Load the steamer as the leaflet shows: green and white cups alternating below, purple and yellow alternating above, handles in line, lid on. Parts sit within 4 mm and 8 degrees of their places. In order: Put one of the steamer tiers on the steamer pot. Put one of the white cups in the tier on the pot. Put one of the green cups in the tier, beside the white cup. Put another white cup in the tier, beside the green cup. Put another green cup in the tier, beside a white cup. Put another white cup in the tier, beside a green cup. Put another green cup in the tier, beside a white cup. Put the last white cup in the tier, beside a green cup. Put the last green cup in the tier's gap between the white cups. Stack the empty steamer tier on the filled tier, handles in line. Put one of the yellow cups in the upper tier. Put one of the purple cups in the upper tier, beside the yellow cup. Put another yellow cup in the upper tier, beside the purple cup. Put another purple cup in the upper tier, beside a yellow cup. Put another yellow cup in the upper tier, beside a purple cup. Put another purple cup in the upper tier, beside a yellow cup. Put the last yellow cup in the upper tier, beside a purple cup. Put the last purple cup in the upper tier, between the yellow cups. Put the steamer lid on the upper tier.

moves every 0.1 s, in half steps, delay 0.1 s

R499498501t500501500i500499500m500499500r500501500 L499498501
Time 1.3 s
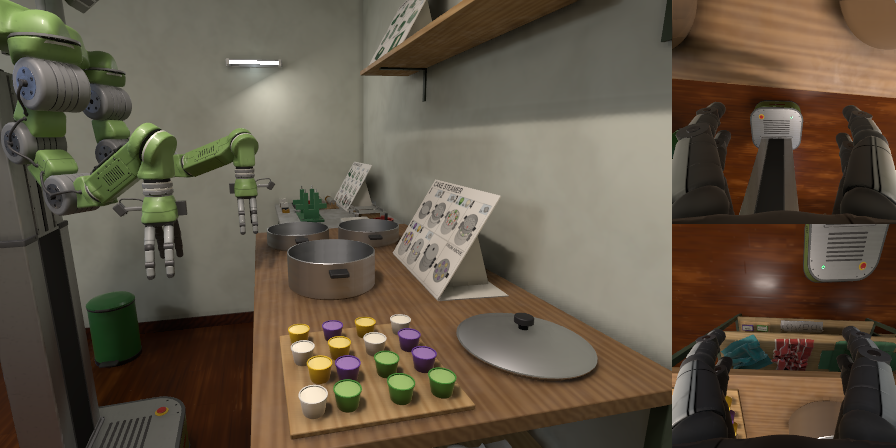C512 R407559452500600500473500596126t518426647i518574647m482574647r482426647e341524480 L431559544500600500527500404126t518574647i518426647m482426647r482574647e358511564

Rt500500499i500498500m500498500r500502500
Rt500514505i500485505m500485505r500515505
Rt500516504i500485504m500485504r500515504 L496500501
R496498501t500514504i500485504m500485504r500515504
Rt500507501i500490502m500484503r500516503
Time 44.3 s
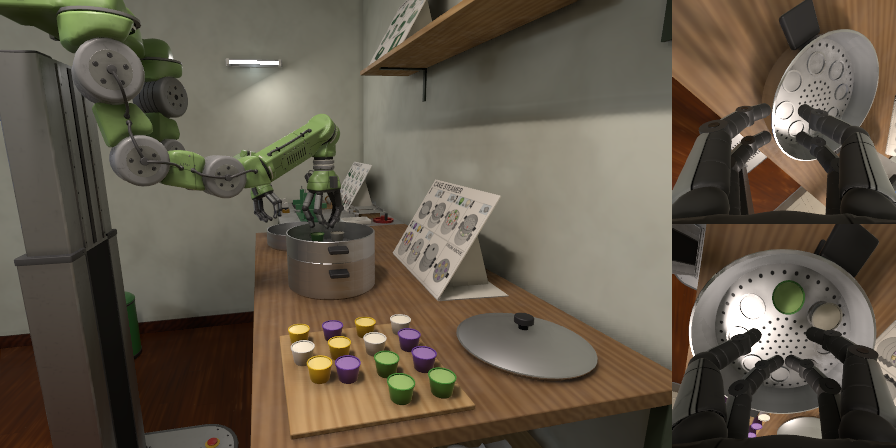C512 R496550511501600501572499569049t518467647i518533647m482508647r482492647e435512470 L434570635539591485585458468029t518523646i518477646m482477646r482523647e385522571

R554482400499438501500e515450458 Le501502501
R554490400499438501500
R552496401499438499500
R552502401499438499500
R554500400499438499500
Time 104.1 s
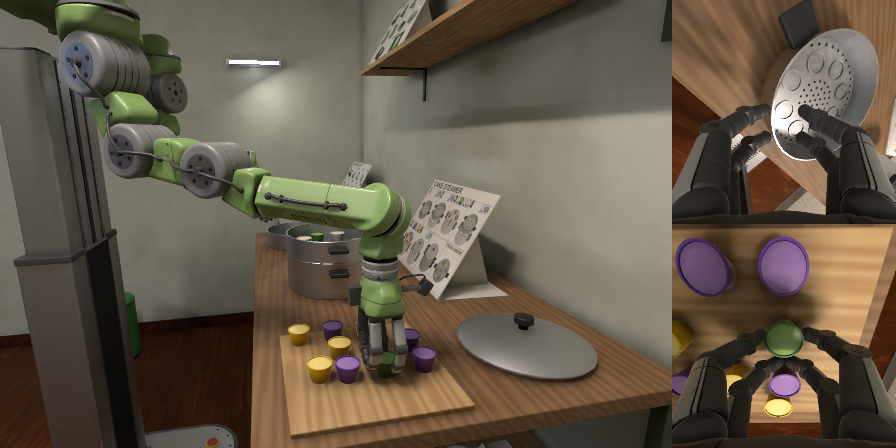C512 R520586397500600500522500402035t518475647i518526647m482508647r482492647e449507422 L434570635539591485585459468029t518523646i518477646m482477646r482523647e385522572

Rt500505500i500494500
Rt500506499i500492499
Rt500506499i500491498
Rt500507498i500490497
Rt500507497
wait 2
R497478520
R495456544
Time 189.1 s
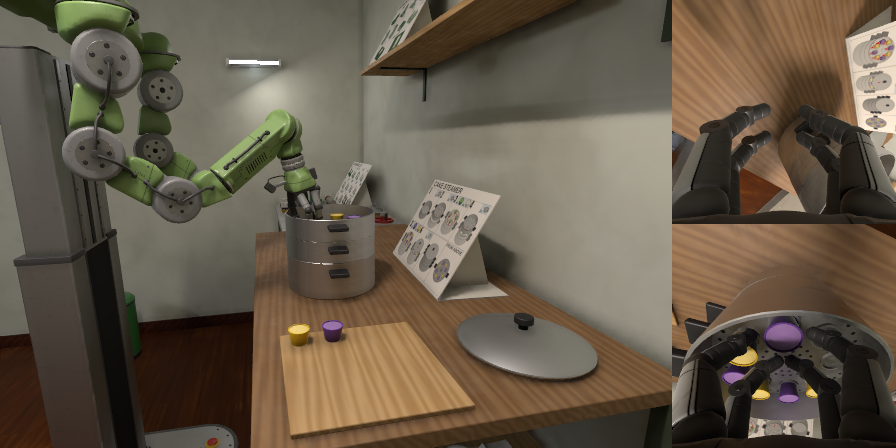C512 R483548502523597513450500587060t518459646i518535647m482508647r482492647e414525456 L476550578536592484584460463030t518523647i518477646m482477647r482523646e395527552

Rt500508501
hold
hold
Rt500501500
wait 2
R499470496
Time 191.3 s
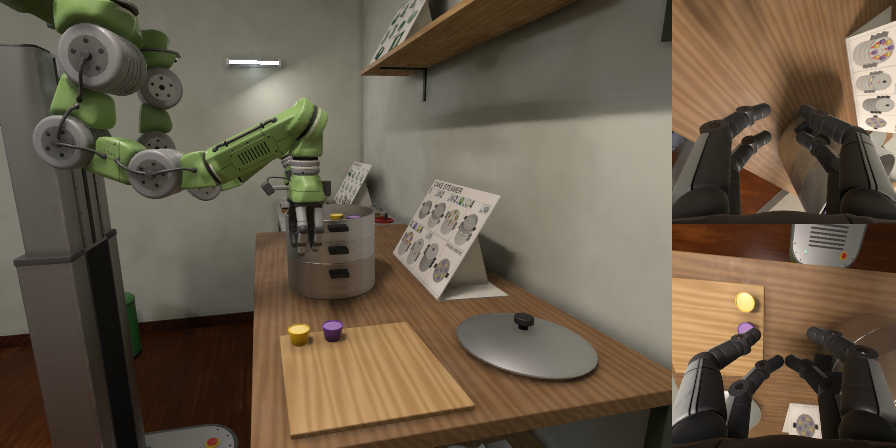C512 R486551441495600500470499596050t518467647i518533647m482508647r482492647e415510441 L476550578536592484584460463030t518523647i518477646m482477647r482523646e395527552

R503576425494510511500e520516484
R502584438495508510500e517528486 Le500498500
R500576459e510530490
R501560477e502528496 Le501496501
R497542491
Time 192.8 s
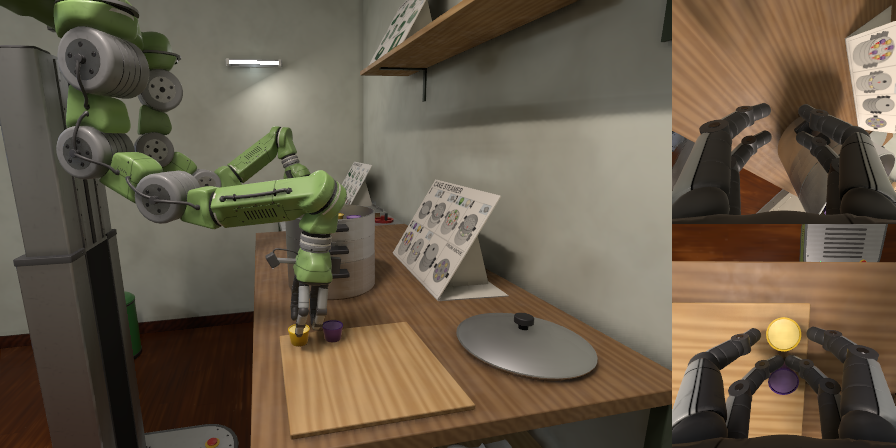C512 R486584424486599497476500597050t518467647i518533647m482508647r482492647e419521438 L476550578536592484584460463030t518523647i518477646m482477647r482523646e395527552

R497514500
hold
hold
hold
R497500500t500509500i500491500
hold
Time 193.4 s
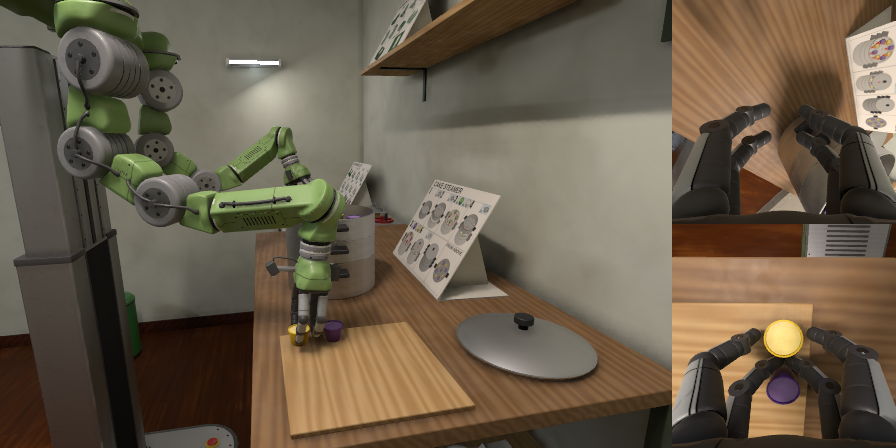C512 R486586424487599497476500597050t518467647i518533647m482508647r482492647e418522438 L476550578536592484584460463030t518523647i518477646m482477647r482523646e395527552

hold
hold
Rt500503499i500495499
Rt500504499i500492498
Rt500505499i500490498
Rt500506498i500489497
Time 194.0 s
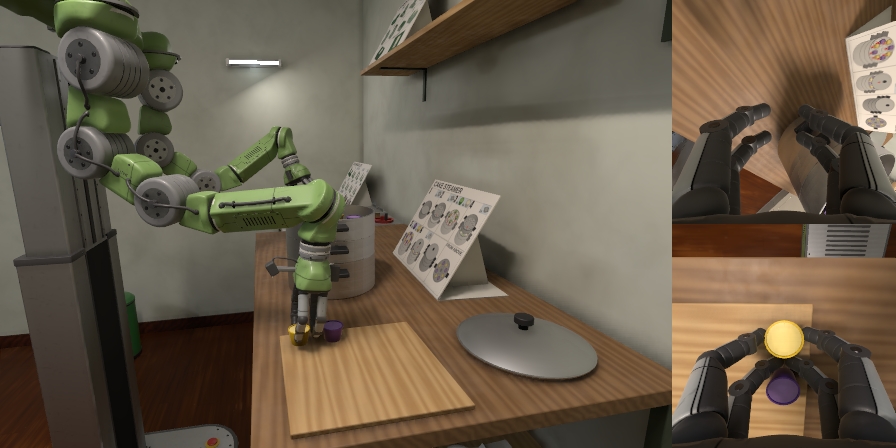C512 R486586425487599497476500597035t518475647i518526647m482508647r482492647e418522438 L476550578536592484584460463030t518523647i518477646m482477647r482523646e395527552

Ri500489497
Rt500508498i500488497
hold
hold
R499470499
R500436500
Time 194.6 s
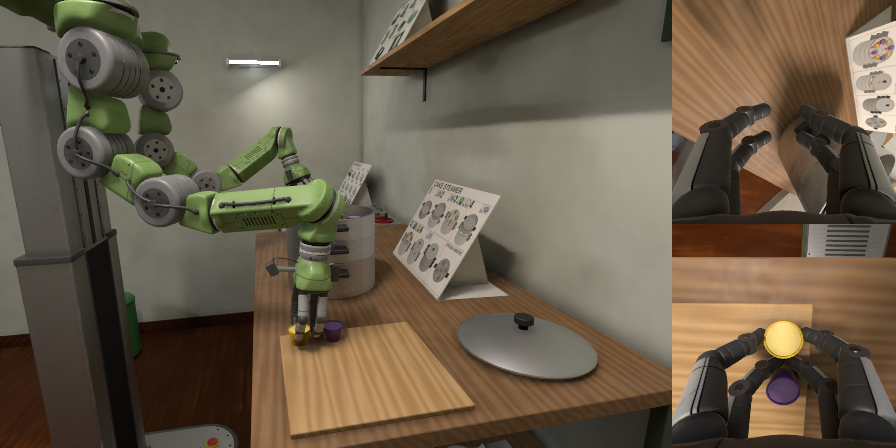C512 R486586424486599497476500597034t518475647i518525647m482508647r482492647e418522438 L476550578536592484584460463030t518523647i518477646m482477647r482523646e395527552

R503402506500504500500
R507384513500508500500
R516372520500510500500
R525374532500514503500
R538384549500516503500
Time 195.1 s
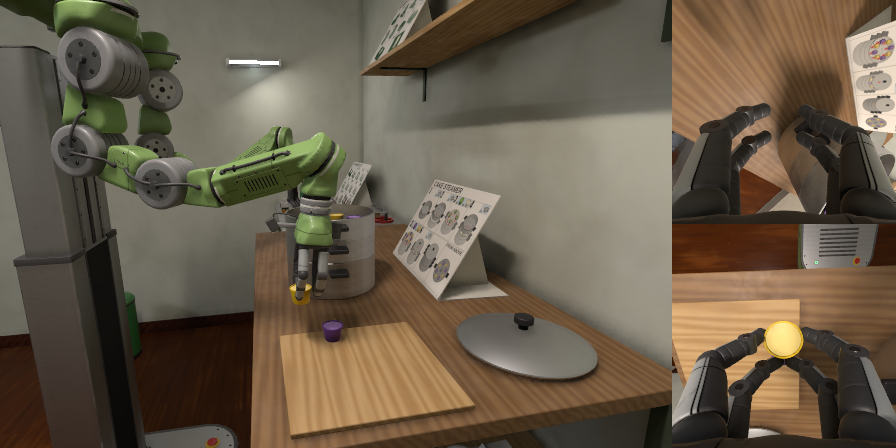C512 R489559427487599497482501598034t518475647i518525647m482508647r482492647e422508439 L476550578536592484584460463030t518523647i518477646m482477647r482523646e395527552

R552402566501516501500
R563426584501516501500
R568448598501516501500e573444533
R559458609500516500500e563444540 Le499496499
R546460616501516499500e551454545 Le500500500
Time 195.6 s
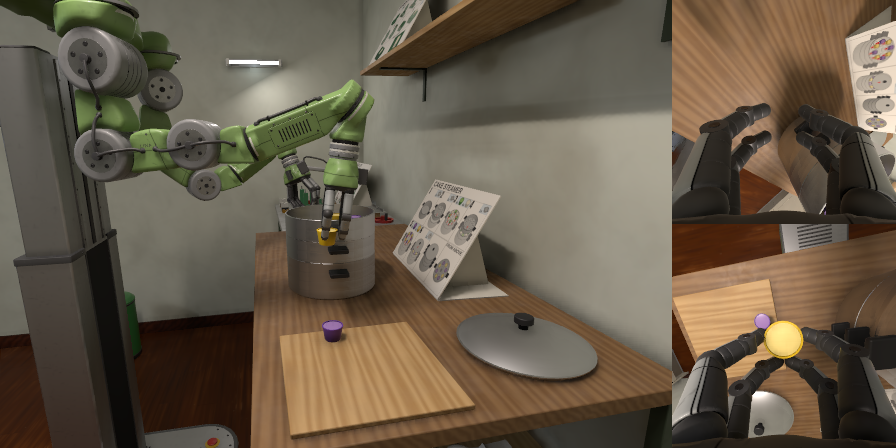C512 R504538448485599499497501600034t518475647i518525647m482508647r482492647e439491445 L476550577536592484584460463030t518523647i518477646m482477647r482523646e394526551

R525462622501516499500e538474549
R508460628503516497500e525482553
R488460627502516496500e509476553 Le503502503
R471460624501516499500
R452460615501514499500
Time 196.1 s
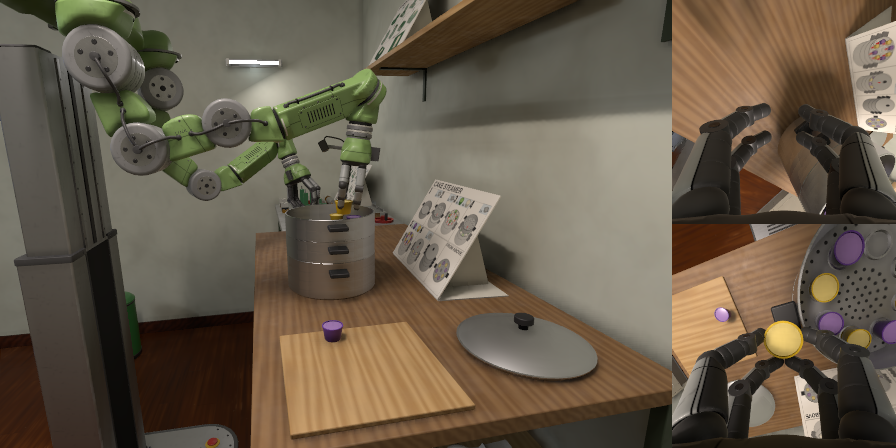C512 R508529480486599501511501599034t518475647i518525647m482508647r482492647e445483459 L476550578536592484584460463030t518523647i518477646m482477647r482523646e395527552

R435462606501514499500
R418464597503516500500
R410474588501516501500 L497498497
R415502573501512501500
R428532558501508501500
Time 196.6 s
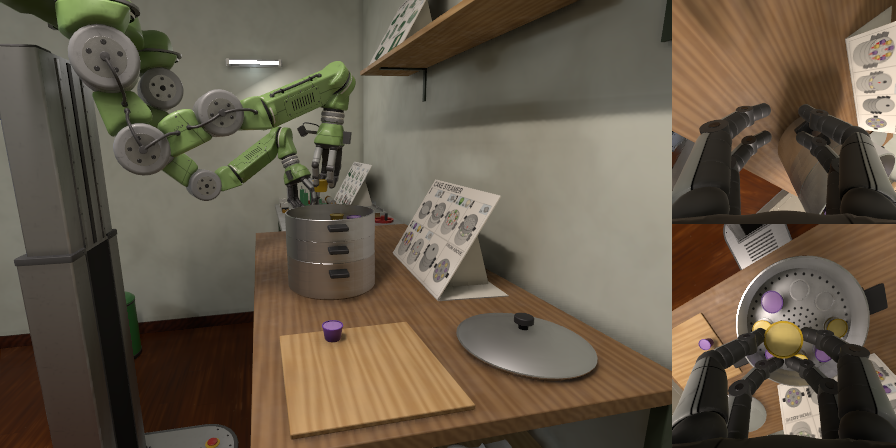C512 R490521507487599503525501597034t518475647i518525647m482508647r482492647e433480467 L476550578536592484584460463030t518523647i518477646m482477647r482523646e395527552

R454552536
R477558516
R491546503
R496526498e499516499 Le501502501
R499508499e500502500
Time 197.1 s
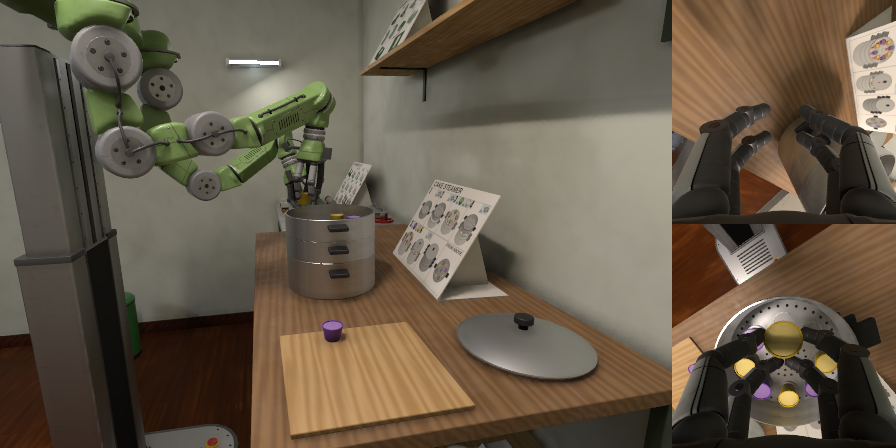C512 R482533514486599503527500596034t518475647i518525647m482508647r482492647e430491468 L476550578536592483584460463030t518523647i518477646m482477647r482523646e395527552

Re501500501
R497498497
hold
R497502497
R497518497e500512500
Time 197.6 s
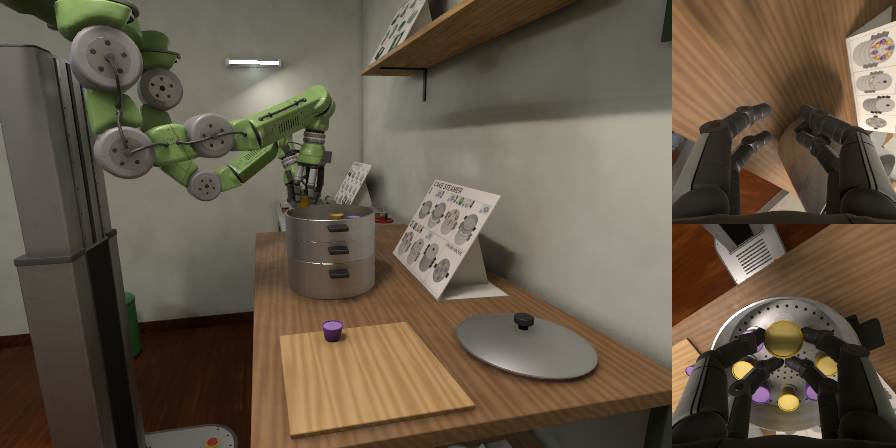C512 R482533514486599504527500596034t518475647i518525647m482508647r482492647e430491468 L476550578536592483584460463030t518523647i518477646m482477647r482523646e395527552

R496538496e496520496 Le501496501
R496552496e494524494
R497552497501498499500e494524494
R497548497e496522496
R497536497e497522497 Le501500501
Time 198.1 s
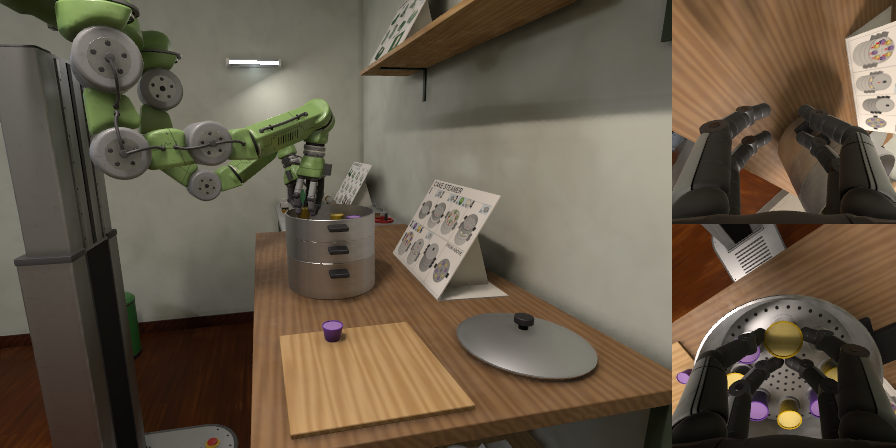C512 R481545514486599504526500597034t518475647i518525647m482508647r482492647e428497467 L476550578536592484584460463030t518523647i518477646m482477647r482523646e395527552

R497524497
R497514497
R499506499
hold
hold
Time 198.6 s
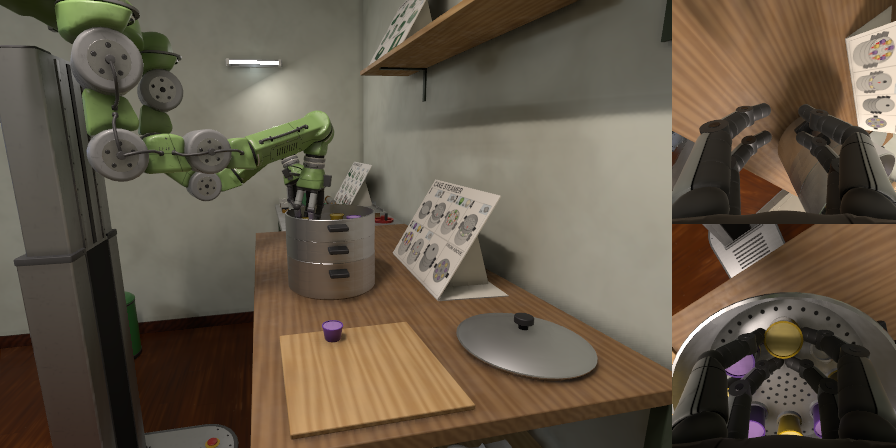C512 R481549514487599504526500597034t518475647i518525647m482508647r482492647e428500467 L476550578536592483584460463030t518523647i518477646m482477647r482523646e395527552

hold
Rt500487500i500510500
Rt500484499
Rt500484499i500510500
Rt500496500
Rt500505500i500501500
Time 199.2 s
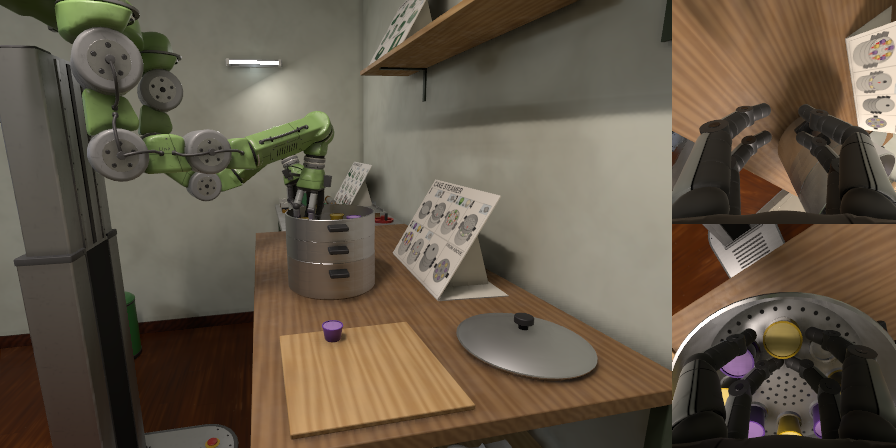C512 R481550514487599504526500597059t518459646i518534647m482508647r482492647e428500467 L476550578536592483584460463030t518523647i518477646m482477647r482523646e395527552

Rt500508501i500499500
Rt500506500i500498500
hold
hold
R505470490
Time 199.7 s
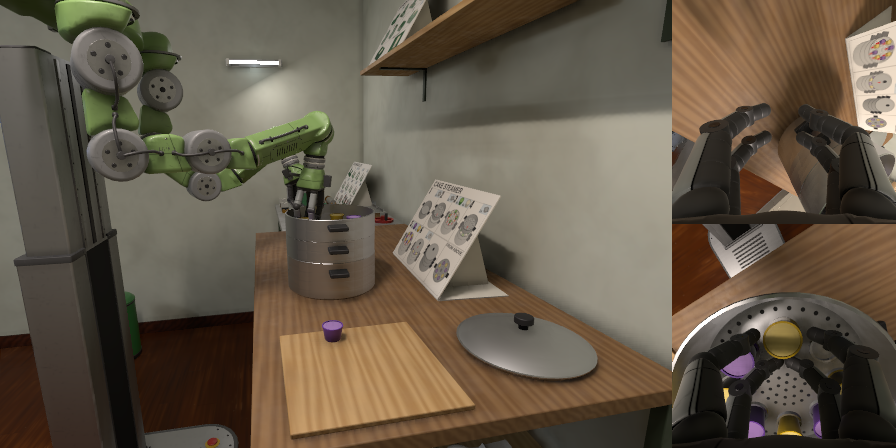C512 R481550514487599504526500597050t518467647i518533647m482508647r482492647e428500467 L476550578536592483584460463030t518523647i518477646m482477647r482523646e395527552

R513442479
R529432456
R544444430499500499500
R555462412
R556480402499500496500
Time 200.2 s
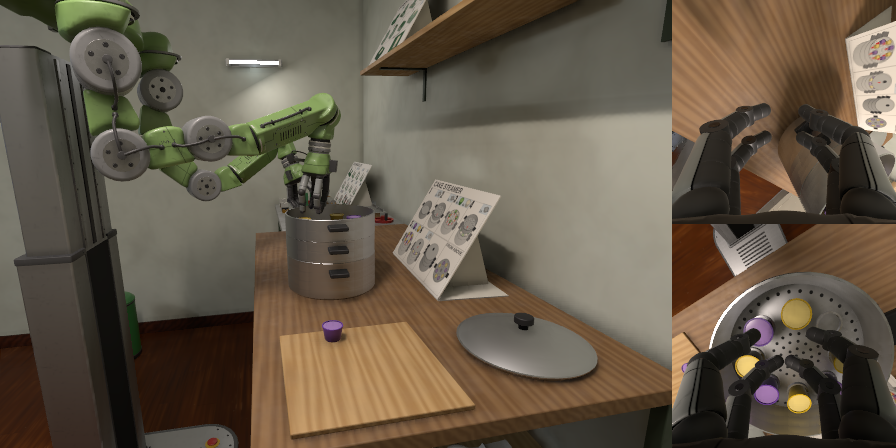C512 R489537504488599504526499597050t518467646i518533647m482508647r482492647e432490462 L476550578536592483584460463030t518523647i518477646m482477647r482523646e395527552

R552490398
R547490395497500494500
R538490392e514502465 Le501498501
R531490390496500496500e511502462
R524492389496500496500e507502463
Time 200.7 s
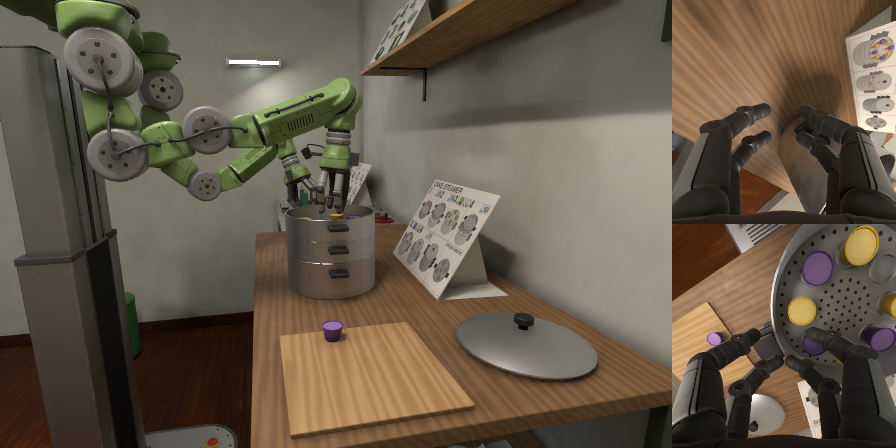C512 R500534479491600503526499597050t518467646i518533647m482508647r482492647e434489455 L476550578536592483584460463030t518523647i518477646m482477647r482523646e395527552

R517490387497500494500e502502462
R509492387e498504460
R502490385499500496500e495508460 Le503498500
R496498388e492512463 Le501496501
R491510395497500497500
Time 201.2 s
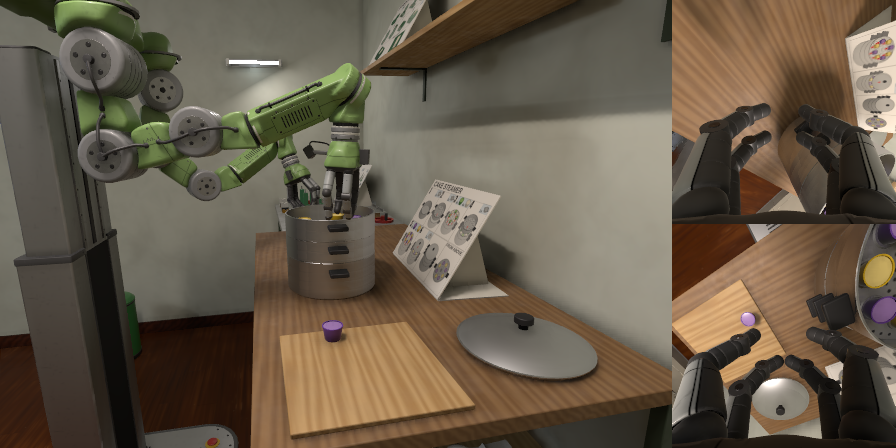C512 R505532447495600502526499597050t518467646i518533647m482508647r482492647e433491442 L476550578536592483584460463030t518523647i518477646m482477647r482523646e395527552

R488542412496500496500
R489576433496500496500
R490598454499500496500
R494606470499502496500
R496612484
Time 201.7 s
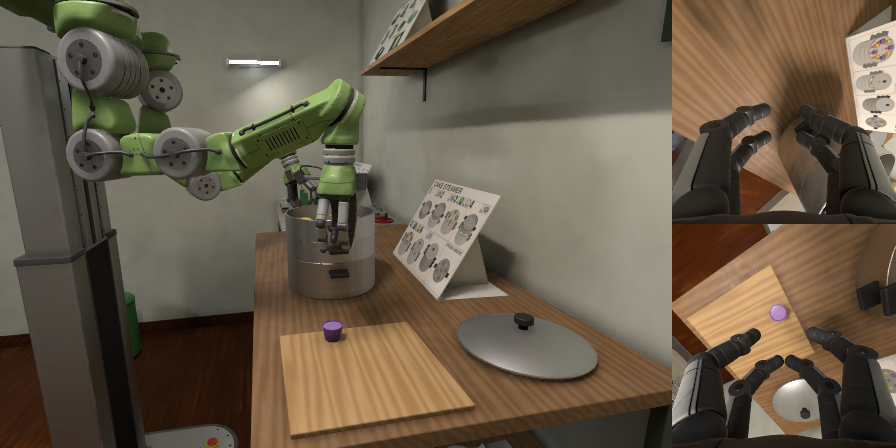C512 R502548428498600501526499597050t518467646i518533647m482508647r482492647e429505437 L476550577536592484584460463030t518523647i518477646m482477647r482523646e395527552

R496610490497500497500
R496596496499500496500
R497574500
R499548501
R499526501
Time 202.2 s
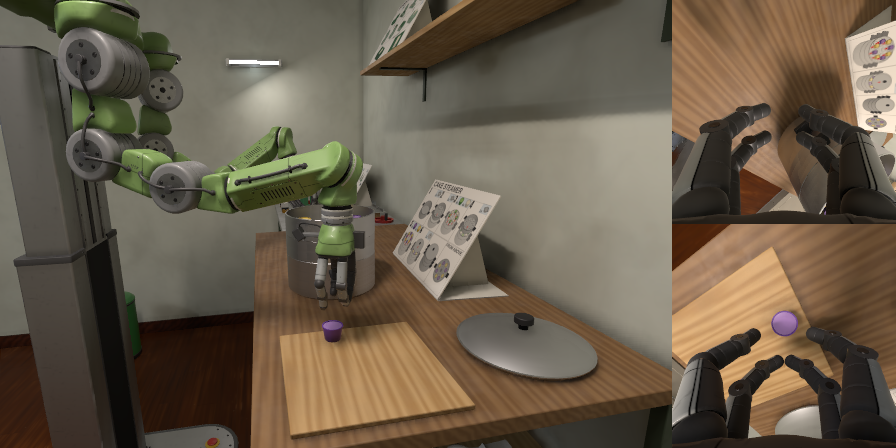C512 R502573426499600500527500596050t518467646i518533647m482508647r482492647e426517437 L476550577536592484584460463030t518523647i518477646m482477647r482523646e395527552

R499510501
hold
hold
hold
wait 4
R499518501
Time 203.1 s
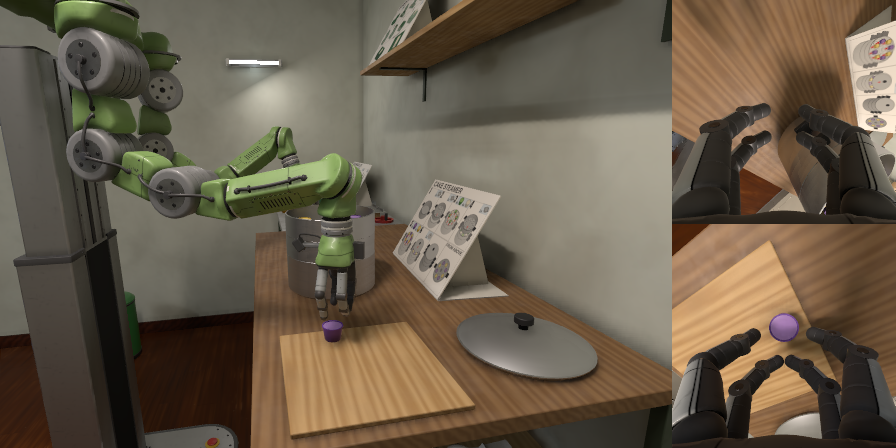C512 R502575426500600500527500596050t518467646i518533647m482508647r482492647e426518437 L476550577536592484584460463030t518523647i518477646m482477647r482523646e395527552

R501538501
R500544500
R500538500
R499526499499500499500
R497516500
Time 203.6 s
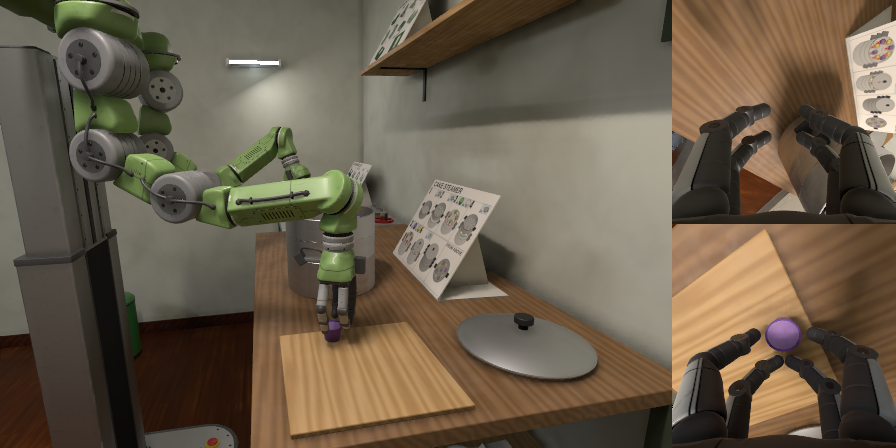C512 R503584426499600500527500596050t518467646i518533647m482508647r482492647e426521437 L476550577536592484584460463030t518523647i518477646m482477647r482523646e395527552

hold
hold
hold
Rt500509500i500492500
hold
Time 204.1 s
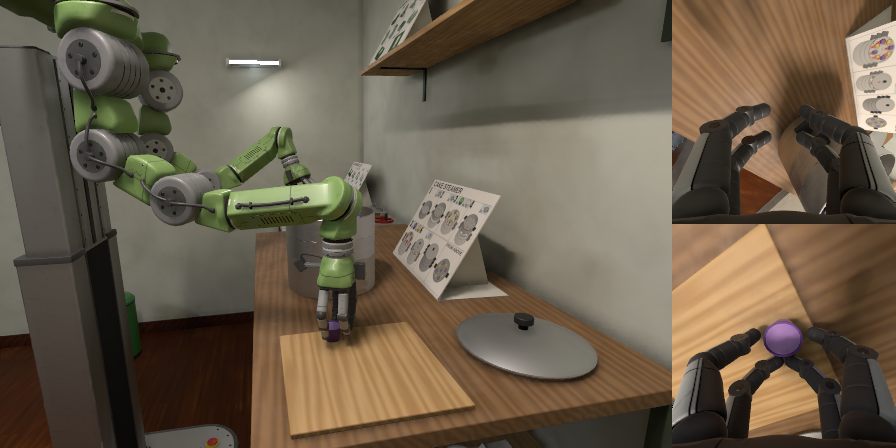C512 R503586426500600500527500596046t518469647i518531647m482508647r482492647e426522437 L476550577536592484584460463030t518523647i518477646m482477647r482523646e395527552

Ri500493500
hold
Rt500503500i500494499
Rt500504500i500492499
Rt500505499i500490498
Rt500506499i500489498
Rt500507498i500488497
Rt500508497
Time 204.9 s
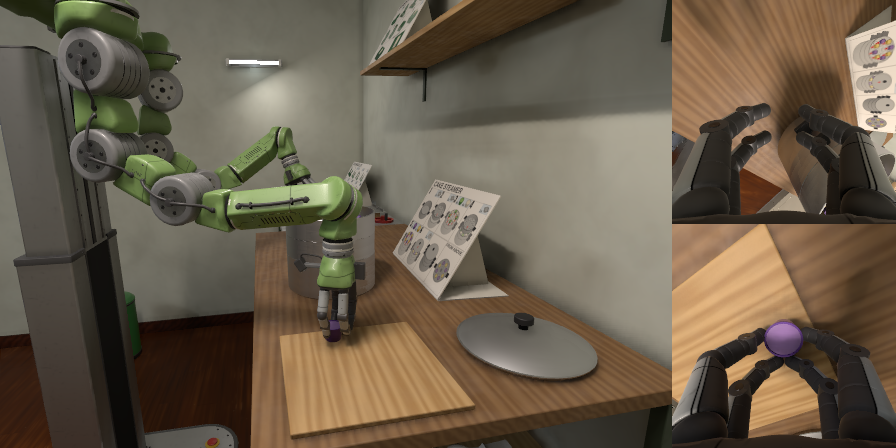C512 R503586426500600500527500596035t518474647i518525647m482508647r482492647e426522437 L476550577536592484584460463030t518523647i518477646m482477647r482523646e395527552

hold
hold
R497468500
R499434501
R500396503500506500500
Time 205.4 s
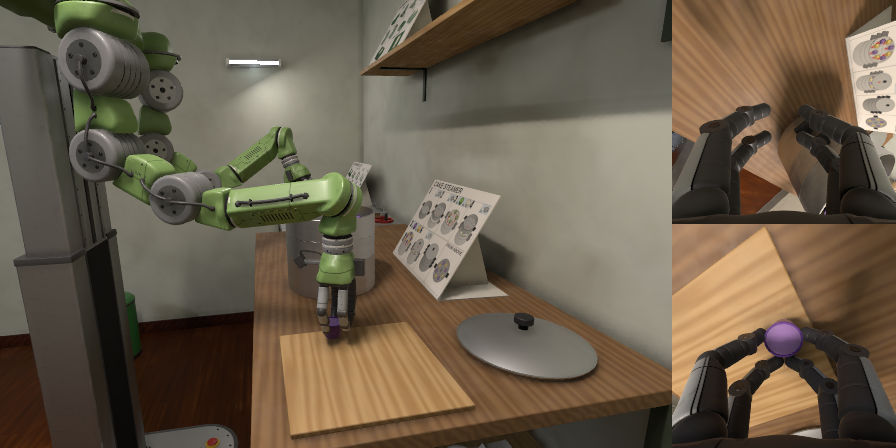C512 R503580426500600500526500596034t518475647i518525647m482508647r482492647e426520437 L476550577536592484584460463030t518523647i518477646m482477647r482523646e395527552

R500374508500512500500
R502362514500518500500
R504364524501522501500
R509368541501526501500
R513380560501526501500
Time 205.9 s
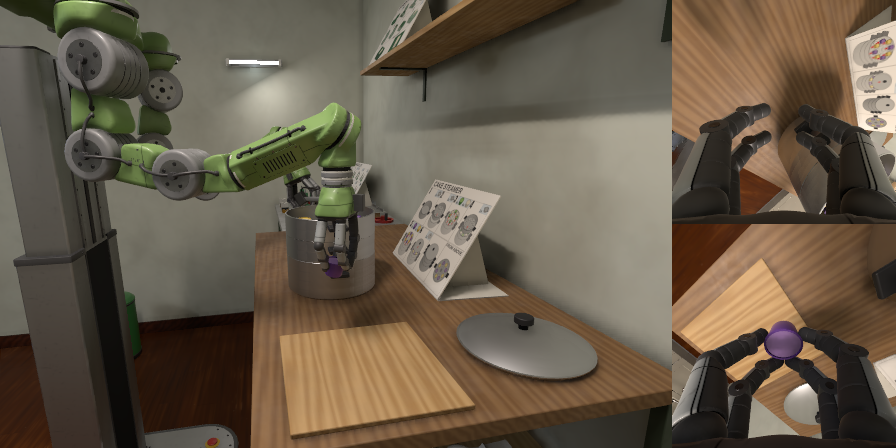C512 R504547432501600500542500591032t518476646i518524647m482508647r482492647e429506438 L476550577536592484584460463030t518523647i518477646m482477647r482523646e395527552

R516412584500524503500
R517446608501524501500e527454538
R515472626500524500500e526470547
R508482633500526500500e517472550 Le500498500
R496486639501526499500e516480554
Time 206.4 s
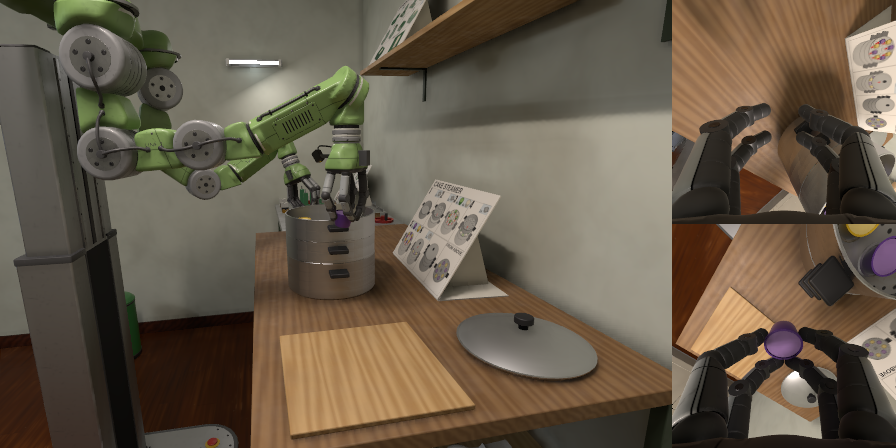C512 R508533460499600499561501579032t518476646i518524647m482508647r482492647e436495449 L476550577536592484584460463030t518523647i518477646m482477647r482523646e394526551

R486484637501526499500e509480553 Le501502501
R475486637503526500500e501482554 Le501504501
R467486634503524500500e500486555
R457488629501524499500e492486552 Le504502502
R449488626503524497500e486484552 Le504502502
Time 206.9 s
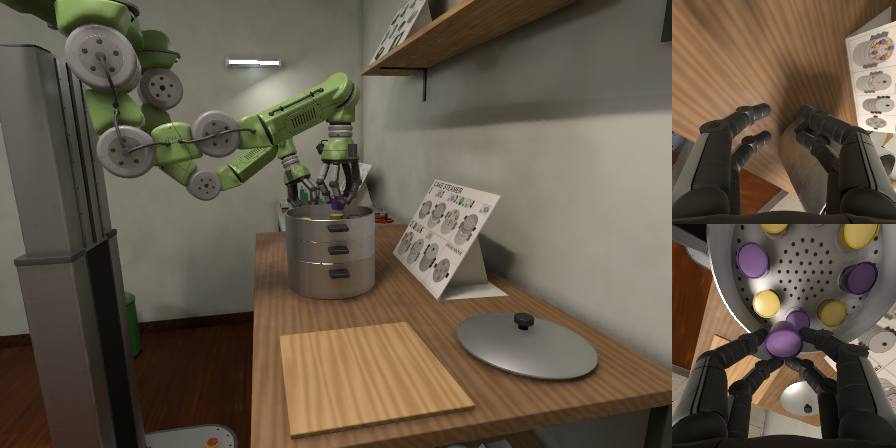C512 R503530492499600499576501565032t518476646i518524647m482508647r482492647e437491460 L476550578536592484584460463030t518523647i518477646m482477647r482523646e394527551

R442490622504522499500e486490552
R439494613503516500500e487500551
R448502591503510500500e489506544
R460510565 Le501496501
R476516536
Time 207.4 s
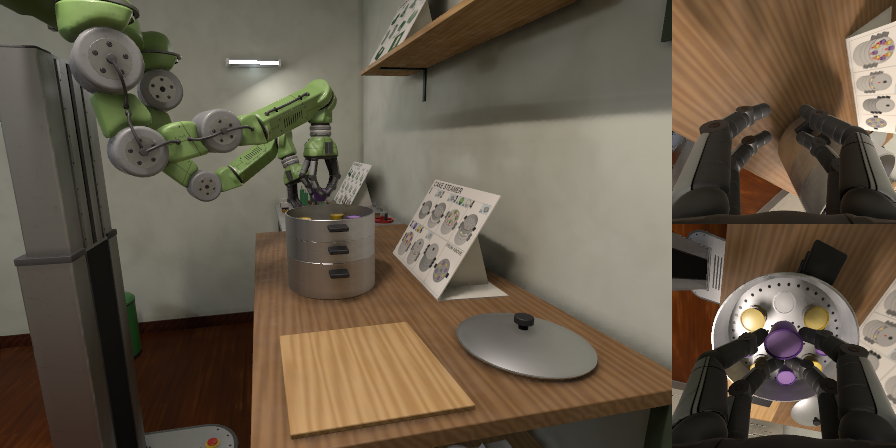C512 R489530522500600500585500552032t518476646i518524647m482508647r482492647e432489475 L476550578536592484584460463030t518523647i518477646m482477647r482523646e395527552

R488516514
R496510501
hold
R499500496
hold
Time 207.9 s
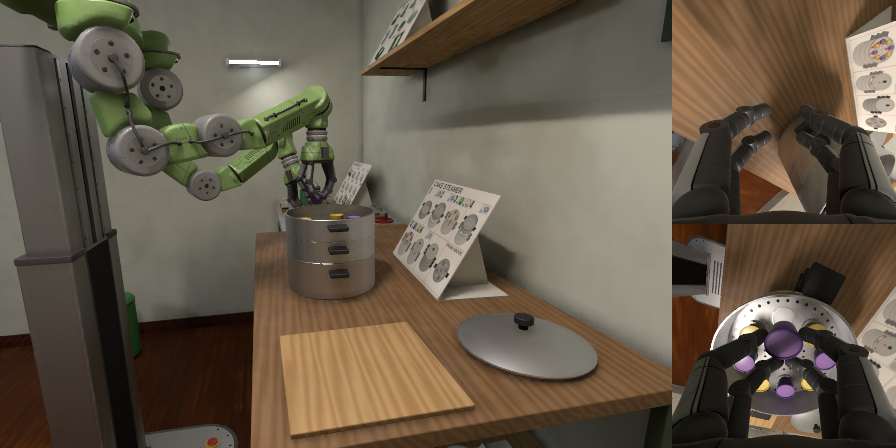C512 R488532525500600501585500553032t518476646i518524647m482508647r482492647e432491475 L476550578536592484584460463030t518523647i518477646m482477647r482523646e395527552

R497502497
R497518500
R497538500
R497550500499500499500
R499554499499500499500
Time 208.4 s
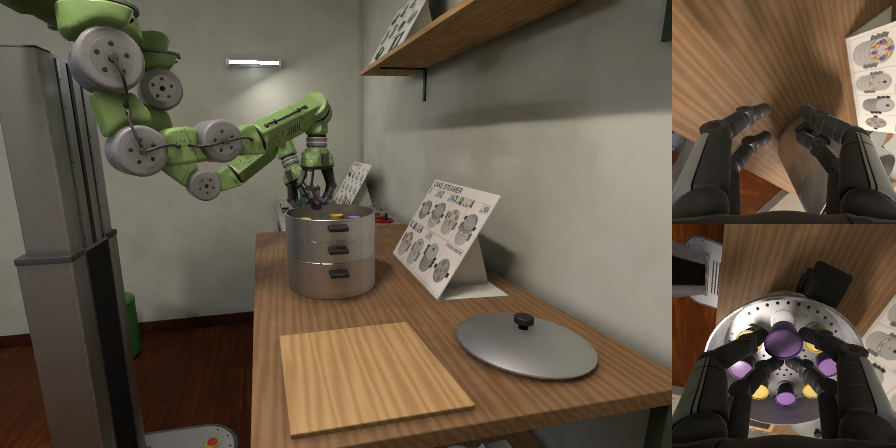C512 R488538525500600500585500553032t518476646i518524647m482508647r482492647e432494475 L476550578536592483584460463030t518523647i518477646m482477647r482523646e395527552

R497548497
R497538497
R497524497
R497514497
hold
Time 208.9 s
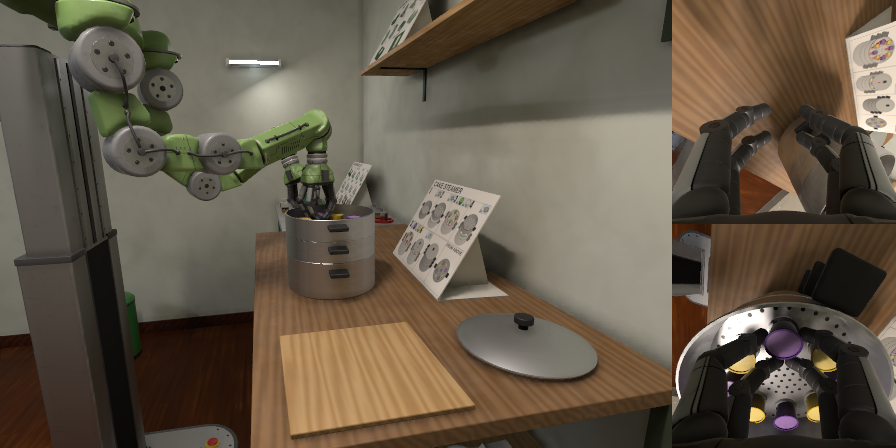C512 R488549525500600500585500553032t518476646i518524647m482508647r482492647e431502475 L476550578536592483584460463030t518523647i518477646m482477647r482523646e395527552

R499500499
hold
hold
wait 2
R499498496
hold
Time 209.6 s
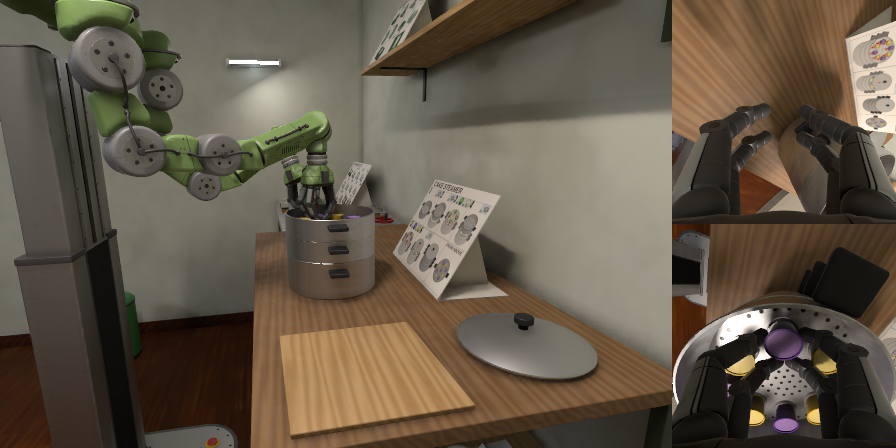C512 R488549525500600500585500553032t518476646i518524647m482508647r482492647e431502475 L476550578536592483584460463030t518523647i518477646m482477647r482523646e395527552

hold
hold
Rt500487500i500510500
Rt500484499
Rt500484499i500510500
Rt500496500i500506500
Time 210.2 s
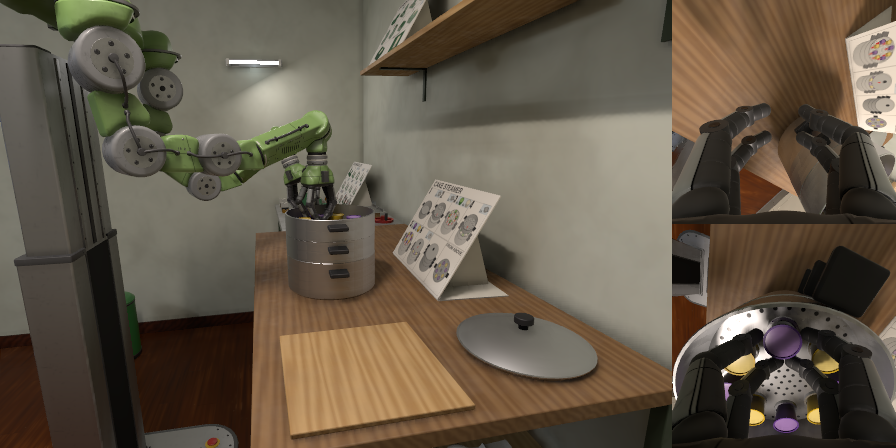C512 R488549525500600500585500553052t518463646i518531647m482508647r482492647e431502475 L476550578536592483584460463030t518523647i518477646m482477647r482523646e395527552

Rt500504501i500501500
Rt500507501
hold
Rt500503500i500499500
hold
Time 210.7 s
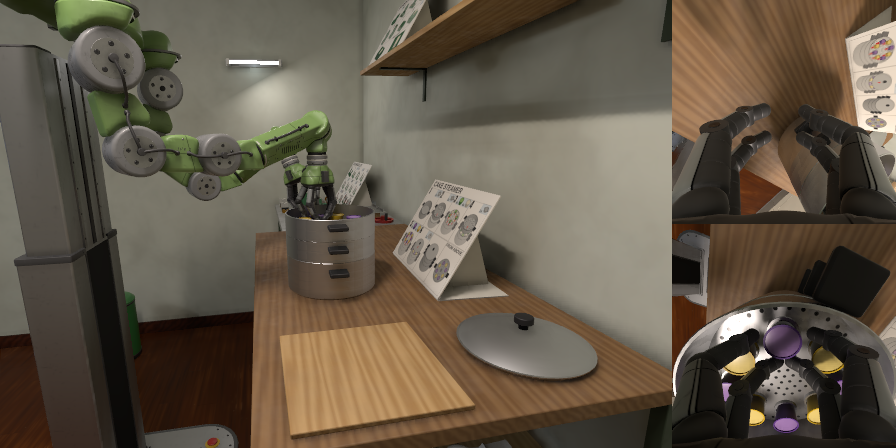C512 R488549525500600500585500553050t518467646i518533647m482508647r482492647e431502475 L476550578536592483584460463030t518523647i518477646m482477647r482523646e395527552

hold
R499470490t500503500i500497500m500522500r500478500
R502440479t500500501i500500499m500525500r500475500
R508422448497500500500t500499500i500501500
R515424414494500497500i500501500
R521442386490500495500e490458452 Le501502501
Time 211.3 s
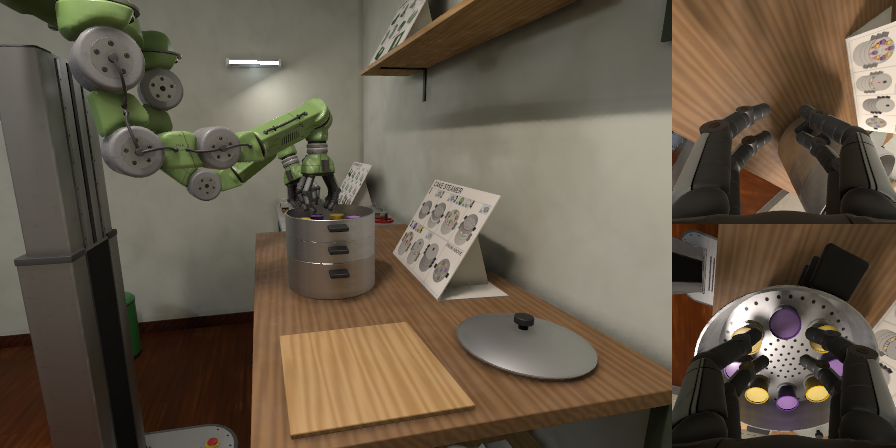C512 R489537518501600499585500553049t518467647i518533646m482531647r482469647e430494470 L476550578536592483584460463030t518523647i518477646m482477647r482523646e395527552

R525468372487500495500e487476449 Le501504501
R526490365486500494500e489504450
R528502364486500494500e489526453 Le501498501
R526512365486500494500e490530454
R526516365486500494500e491534459 Le501496501
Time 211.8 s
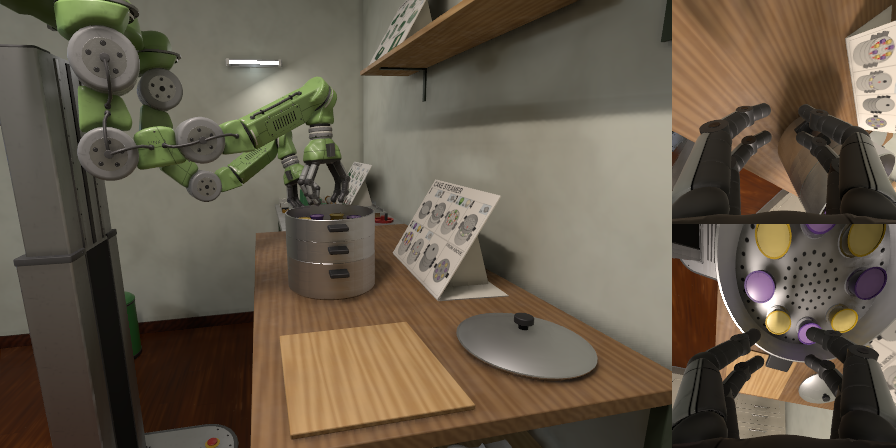C512 R496531485507599490585499553050t518467646i518533647m482533647r482467647e426496457 L476550578536592483584460463030t518523647i518477646m482477647r482523646e395527552

R523522365485500493500
R525522363485500493500
R526524365485498493500
R526524365486498491500
R525526366486500491500
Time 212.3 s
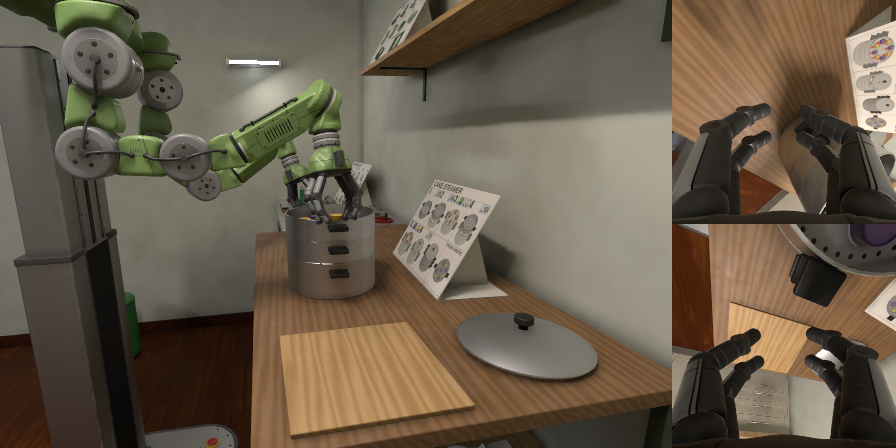C512 R503537450513597479584500554050t518467646i518533647m482533647r482467647e424505447 L476550578536592483584460463030t518523647i518477646m482477647r482523646e395527552

R525524366486500491500
R525524366486500491500e501518469
R525524366486500491500e505518468 Le500496500
R525524366486500491500e509520466 Le500496500
R525524366486498491500
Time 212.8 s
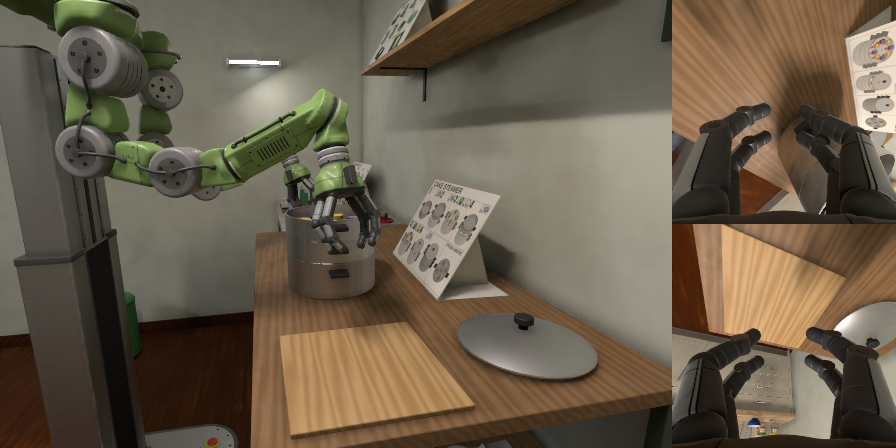C512 R510542419519593470584500554050t518467646i518533647m482533647r482467647e425509441 L476550577536592483584460463030t518523647i518477646m482477647r482523646e395527552

R525524366486498491500
R526524365486500491500
R526526368486500491500
R525528369486500488500
R525530369486498488500
